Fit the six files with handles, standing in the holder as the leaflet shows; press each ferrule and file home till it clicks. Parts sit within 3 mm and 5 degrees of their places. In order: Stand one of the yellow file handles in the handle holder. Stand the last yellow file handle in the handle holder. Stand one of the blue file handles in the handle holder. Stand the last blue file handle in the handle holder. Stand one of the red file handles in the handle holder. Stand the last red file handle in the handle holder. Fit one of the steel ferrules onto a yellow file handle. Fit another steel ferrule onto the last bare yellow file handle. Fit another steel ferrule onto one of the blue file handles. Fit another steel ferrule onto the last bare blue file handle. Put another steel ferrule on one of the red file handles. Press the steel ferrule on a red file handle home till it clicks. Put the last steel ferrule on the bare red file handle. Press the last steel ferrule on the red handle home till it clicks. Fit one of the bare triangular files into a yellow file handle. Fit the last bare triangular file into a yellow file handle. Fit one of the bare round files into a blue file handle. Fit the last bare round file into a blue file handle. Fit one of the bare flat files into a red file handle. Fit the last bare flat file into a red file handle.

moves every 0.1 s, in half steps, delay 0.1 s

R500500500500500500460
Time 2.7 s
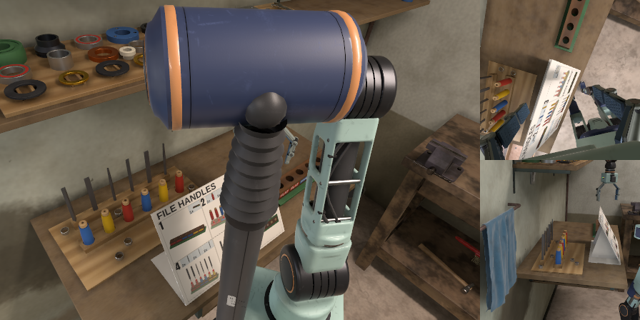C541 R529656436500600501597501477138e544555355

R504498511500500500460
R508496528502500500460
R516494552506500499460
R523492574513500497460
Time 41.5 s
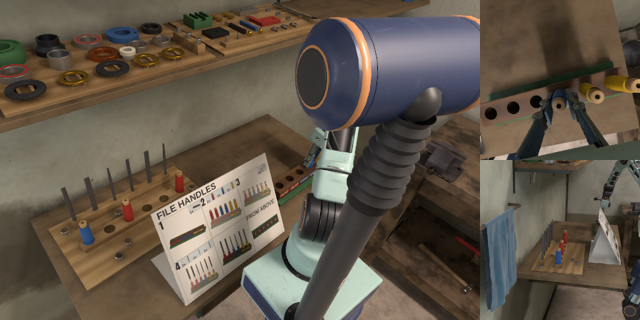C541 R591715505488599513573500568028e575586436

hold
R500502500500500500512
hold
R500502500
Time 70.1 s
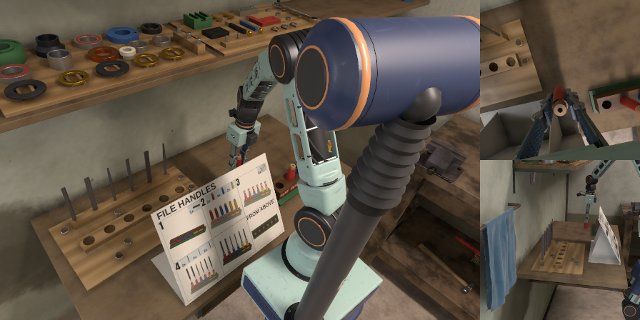C541 R516694469494600505573501569028e533564402

R599496524
R601498519
R602502510
R595512500
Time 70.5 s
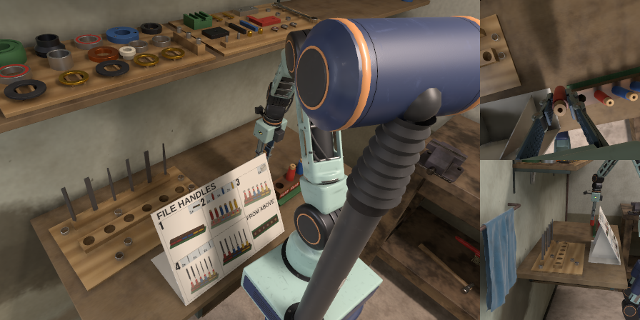C541 R539693474495600505573501569028e541564406

R582522493
R553536492
R525542494
R509530497
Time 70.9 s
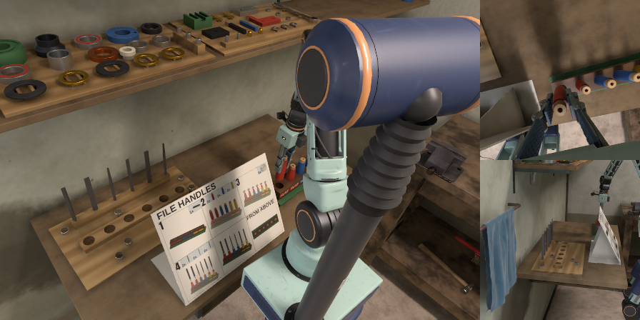C541 R556698474494600505573501568028e548565411

R503512499
hold
hold
hold
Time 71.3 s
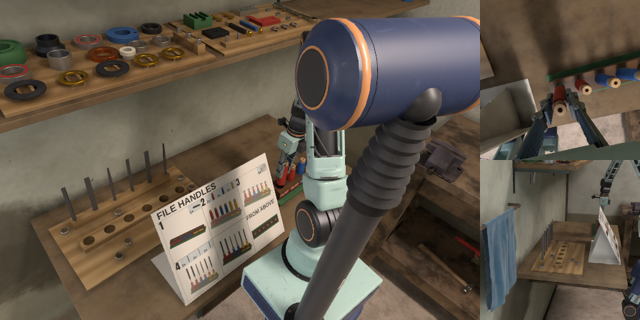C541 R558703473495600505573500568028e548566413

R500508500
R500514500
R500518500
R500522500
R500532500
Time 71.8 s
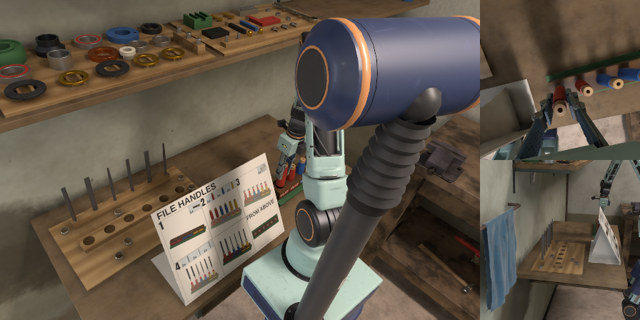C541 R558705473495600505573500569028e548567415

R500540500
R500538500
R500532500
R500520500
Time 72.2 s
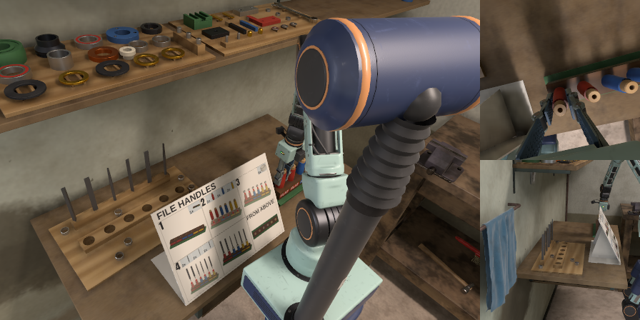C541 R558713473495600505573500568028e548571421

R500508500
hold
hold
R500504500500500500512
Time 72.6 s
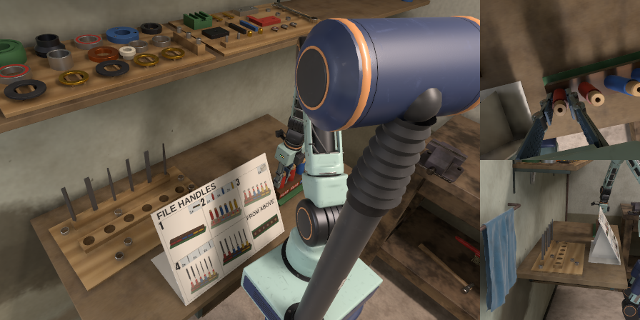C541 R558716473495600505573500568028e549572423

hold
hold
hold
hold
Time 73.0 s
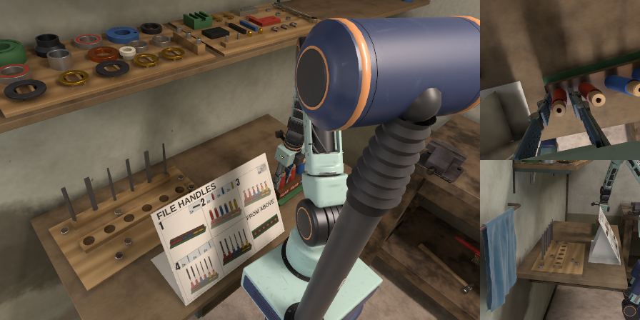C541 R558716473495600505573500568041e549573423

hold
R490496505
R473490517500498500500
R453484527498492499500
R434480533498484499500
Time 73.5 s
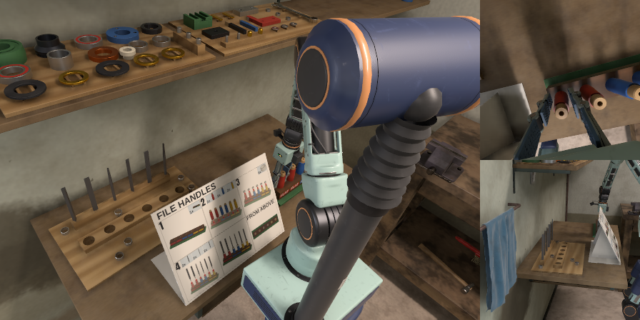C541 R555715475495600506572500569041e547573423

R419476528501476498500e455504489
R417476515501470498500e457500484
R421478503501466498500
R431482498501466498500
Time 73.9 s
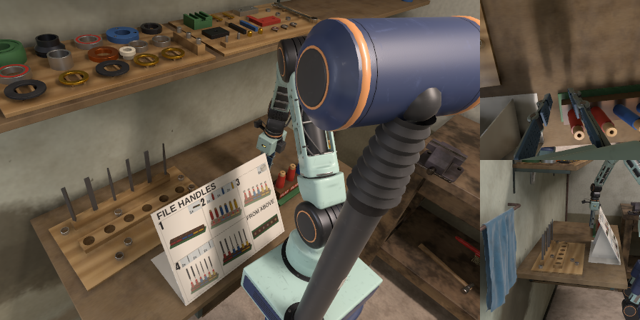C541 R538710480495600504559499580041e538573420

R433484493500466500500
R438484490498466499500
R442486489499466497497
R441488489501466498500
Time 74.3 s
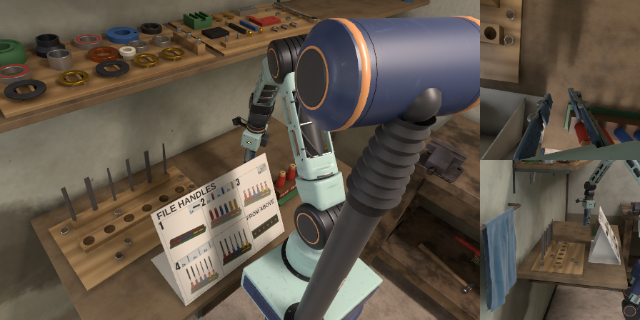C541 R523706479496600502537499593041e534573417

R443492487501466498500
R441492489499464497500
R442494489499466497500
R439496488498466499500
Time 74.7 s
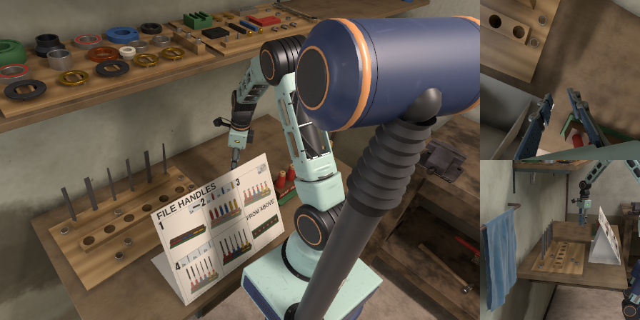C541 R510704476498600502510499599038e530573415

R434498489500466500500
R434502491501466498500
R427508491499466497500
R416516491498466499500
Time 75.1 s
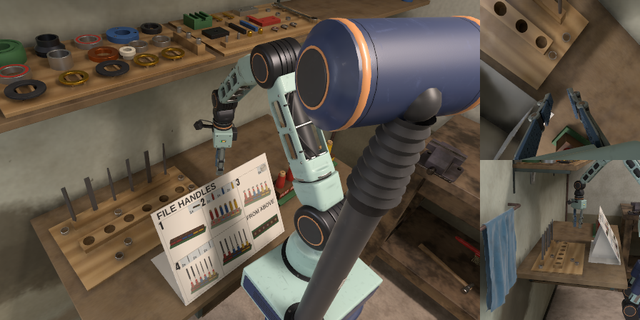C541 R496704474499600501484499599038e525575414

R418528494500470500500
R417546496500476500500e448544512
R435554498500486500500
R463554498
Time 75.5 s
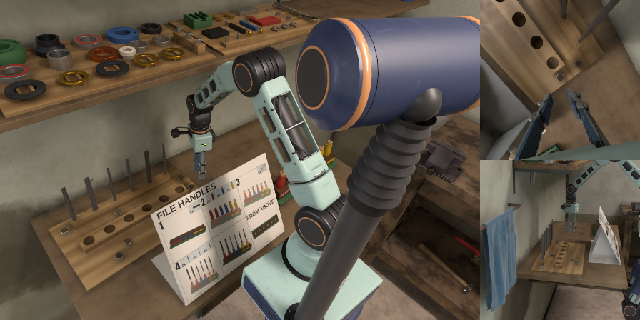C541 R478710472500600499462501592038e515583417

R487540500
R497522501
R500508500502500501500
hold
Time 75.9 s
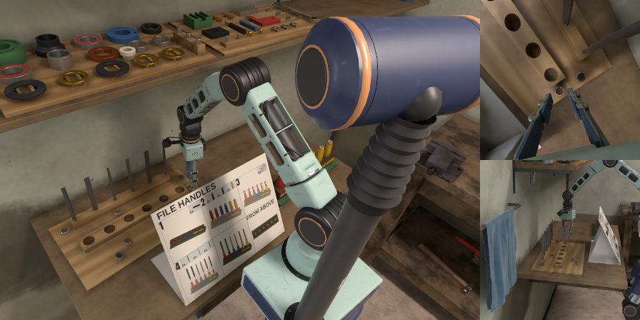C541 R472719472500600499460501592038e510589420

hold
hold
hold
R500516500
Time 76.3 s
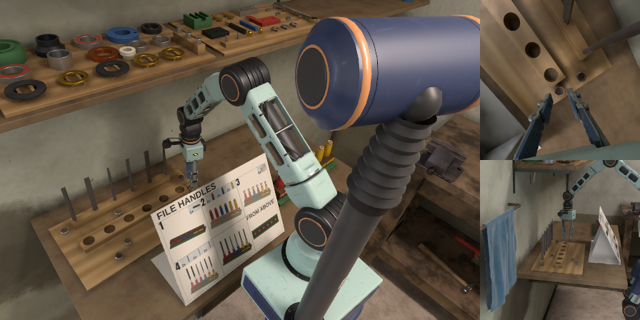C541 R472719472500600500460500591038e510589420

R498530499
R498532499
R498526499
R501518498
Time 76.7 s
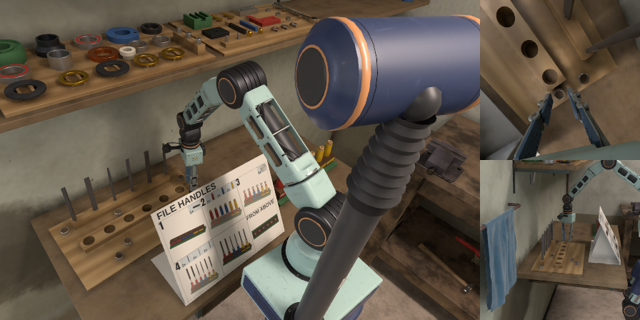C541 R472725472500600500460500591038e509592421

R501512498500500500462
R500508500
hold
hold
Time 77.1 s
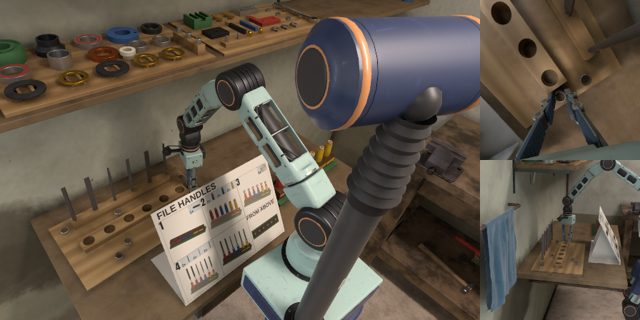C541 R472727472500600500460500591025e508594422

R506480502
R515458505
R542446514500504500500
R568444524500508500500
